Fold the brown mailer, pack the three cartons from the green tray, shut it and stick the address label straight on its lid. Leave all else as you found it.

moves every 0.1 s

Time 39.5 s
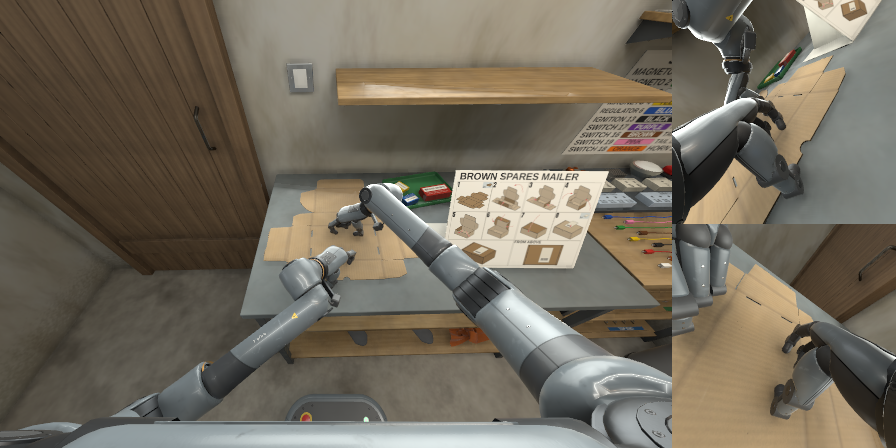C547 R510656380498600502404498528032t514515610i527582613m506544575r487540567e568599295 L502652341515597521447525419038t519492613i527420613m506456575r487460567e421622249 E500548

Rt509491504 L499495510505500497500
L499491510508501496500t492490495
Rt510491503i500497500 L499487511510501494500t492489495
L499486511512501493500
L500489510509501495500
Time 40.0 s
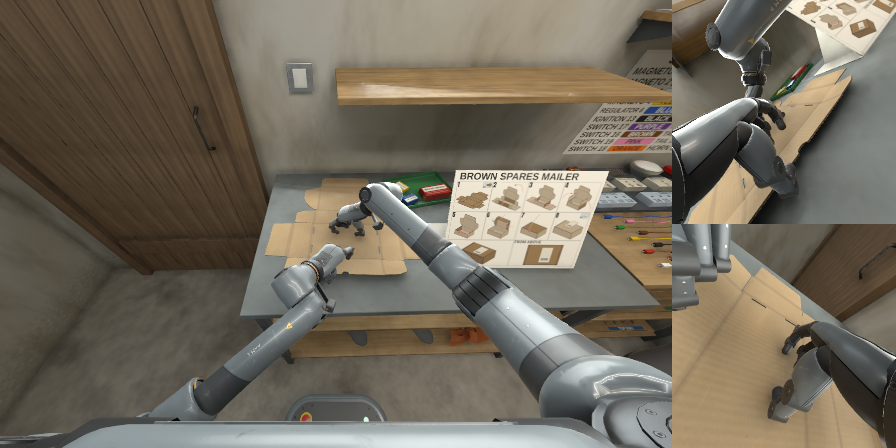C548 R510656380499600502404498528034t516511610i527579612m506544575r487540567e568598295 L502646342523591534450541424034t515488611i527420613m506456575r487460567e421622242 E500548

Ri500500501 L501494508505501497500t496491496
Rt509495504 Lt497492497
Ri500501502 L501501508t498493498
Rt509496504 Lt499494499
Ri500502502 L501499509t499494500
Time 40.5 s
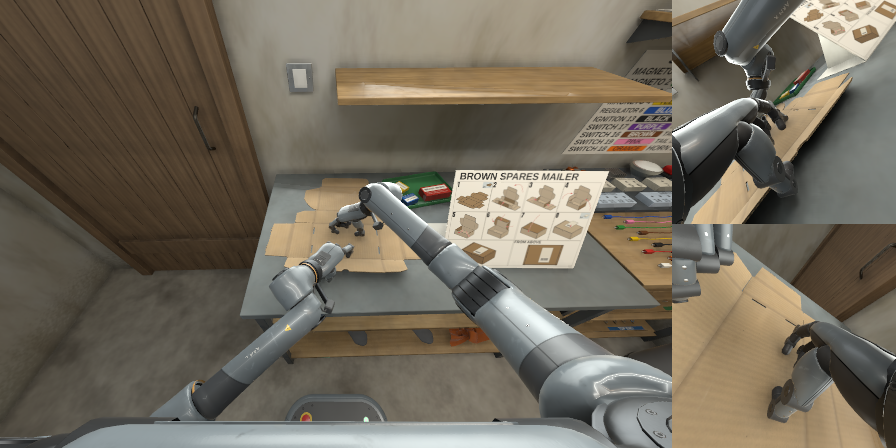C547 R510656380499600502404499528034t517511610i527579613m506544575r487540567e567598295 L502645342524590536450543425032t514486609i527420613m506456575r487460567e420622241 E500548

Rt509496503 L501492513t500495500
Rt509497503i500503502 L501485517t500495501
Rt509497503 L501482522t500496501
L500484518499501500500t502504502
Ri500503502 L498488504497500502500t502506501
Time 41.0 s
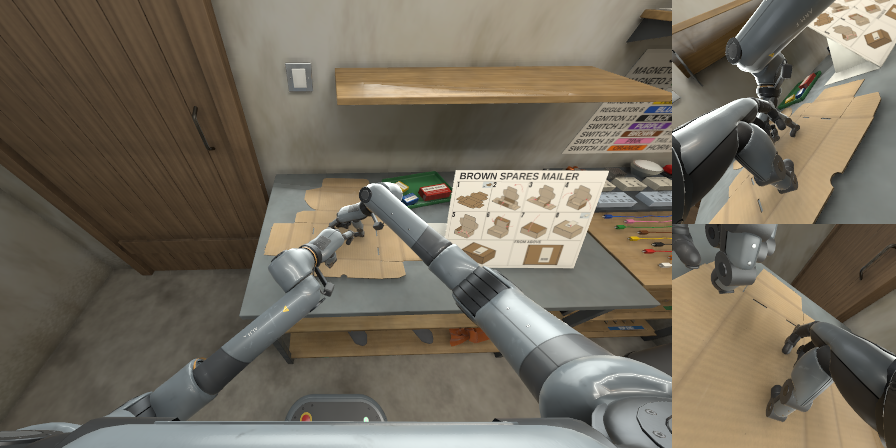C548 R510656379498600502404498527034t519512610i527580612m506544575r487540567e567598294 L501636348524590536450543425031t516485611i527420613m506456575r487460567e419621248 E500548

R502524494t507497503 L496494488494500504500t502505501
R501516496 L491504482493500504500
R499507498499501500500 L484513483493500504500
R499497501t504498503i500503502 L481520487494500504500
R502491502500500500500 L480522491494500504500
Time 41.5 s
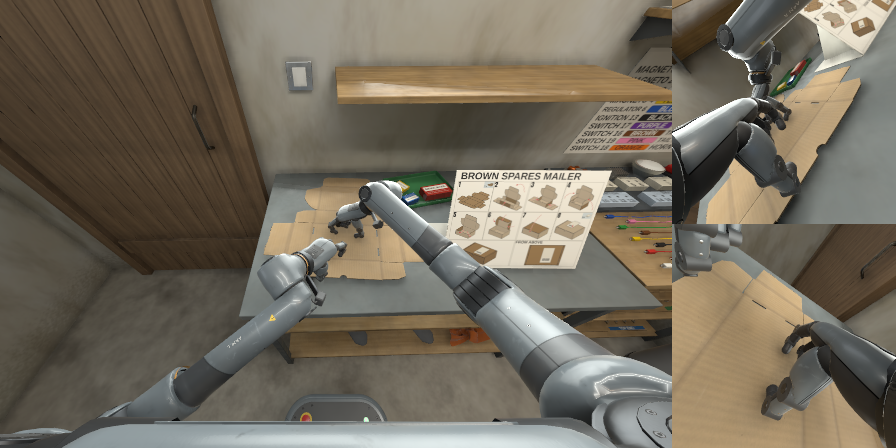C548 R510654378499600500404499528037t524510613i527583614m506544575r487540567e568598293 L494641338517595525447530421034t517488612i527420613m506456575r487460567e414619244 E500548

R516490499501498501500t498500501i500501500 L481524496495500503500
R530495495501496501500t495501499i500499499 L483523501496500503500
R536502493500496500500t494502499i500498499 L486521506497500502500
R531505495500496500500 L491515511
R518512497 L495508514
